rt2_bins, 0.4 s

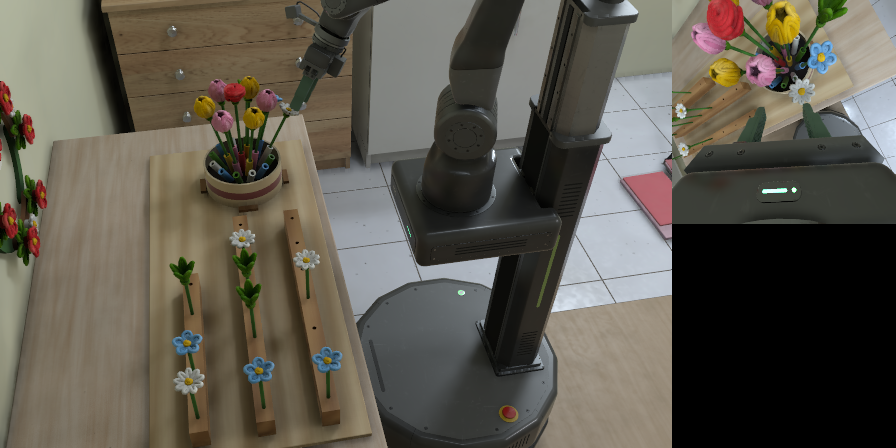R 365 -110 205, 46 12 -88, -37 -87 -31, 53. Base. Camera 505 1095 1030, -12 -71 -69, -98 17 0

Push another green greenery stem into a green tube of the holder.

0 144 199 131 126 150 110 132 128 128 128
